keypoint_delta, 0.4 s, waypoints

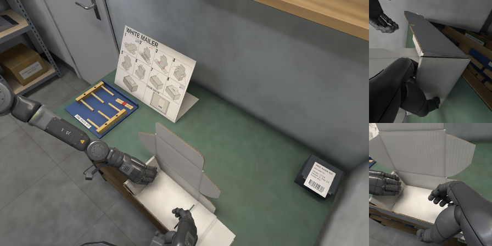R -50 739 167, -55 74 38, 64 8 76, 64, tips 15 7 125, 21 87 125, 4 87 125, -12 88 122, -28 89 109. L -142 825 368, 44 81 39, -67 0 74, 25, tips 15 -26 124, 21 -68 125, 4 -64 125, -12 -65 122, -28 -67 109. Base. Camera 862, 0 81 59, 100 0 0

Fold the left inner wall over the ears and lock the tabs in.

R519515486495493520509487520t500500500m500501500r500500500l500500500 L500500500513500486487500514t502485496i500510498m500508498r500505500l500504500 B500500500
